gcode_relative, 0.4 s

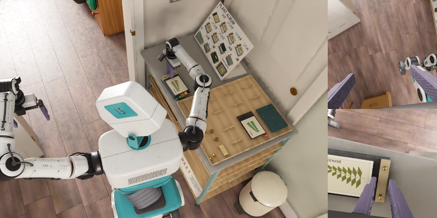R 613 -333 48, 0 0 -100, 98 21 0, 29. L 324 432 313, 0 0 -100, 0 -100 0, 128. Base. Camera -442 99 1476, 49 -19 -85, -30 -95 4

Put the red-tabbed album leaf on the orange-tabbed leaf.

T1 G91 G1 X-55.2 Y-44.5 Z19.0 A0.0 B-0.1 C-12.0 S28.9
